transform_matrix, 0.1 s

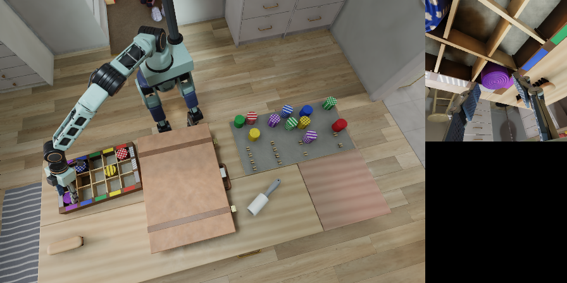R 479 -647 85, 32 -41 -85, 79 62 0, 67. Base. Camera 908 -104 1116, -34 16 -93, 43 90 -1
matrix: -0.528 0.788 0.317 0.479 0.672 0.616 -0.411 -0.647 -0.519 -0.003 -0.855 0.085; gripper: 0.067
base: 0.000 0.000 0.000

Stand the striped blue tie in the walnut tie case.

matrix: -0.532 0.783 0.323 0.480 0.672 0.623 -0.400 -0.635 -0.514 0.004 -0.858 0.109; gripper: 0.078
